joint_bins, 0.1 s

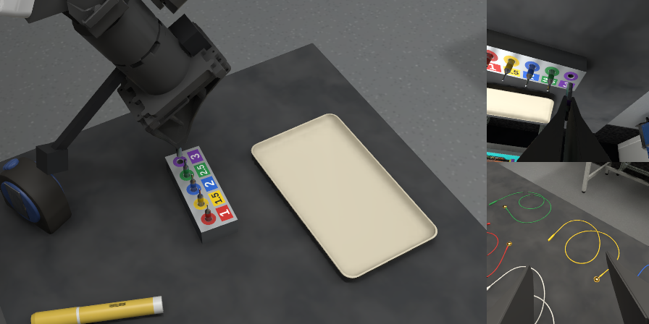R joints -36 -9 150 8 33 110, 369 -317 910, 72 52 -47, 67 -70 25, 75. L joints -5 -18 135 35 88 -4, 318 322 861, 47 1 -88, -1 100 0, 5. Camera 142 -170 1431, 30 57 -76, 88 -48 -2

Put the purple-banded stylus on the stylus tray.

128 128 128 128 128 128 255 128 128 127 130 128 128 0
